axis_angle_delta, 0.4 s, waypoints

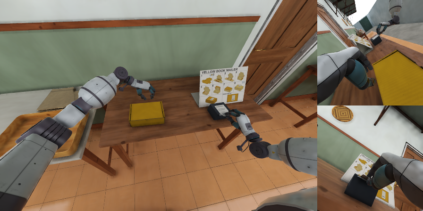R 563 -563 868, 87 4 -50, 50 3 87, 0, tips 22 51 152, 29 67 154, 6 68 154. L 784 -22 914, 0 -23 -97, 2 97 -23, 31, tips 21 -32 153, 30 -83 155, 6 -84 154. Base. Head -9 47. Camera 186 -12 1460, 67 -10 -73, -15 -99 0

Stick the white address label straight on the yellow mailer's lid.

right position: -0.2 0.1 4.3; rotation: -0.01 0.98 -0.21 0.8; thumb: 0.2 1.4 -0.5; index: 0.0 -1.0 -0.4; middle: 0.0 -0.6 -0.3
left position: 0.0 0.0 0.1; rotation: 0.36 -0.41 -0.84 0.5; gripper: 3.1; thumb: 0.0 -0.1 0.0; index: 0.0 0.0 0.0; middle: 0.0 0.0 0.0
base: 0.0 0.0 0.0
head: -0.6 -0.2
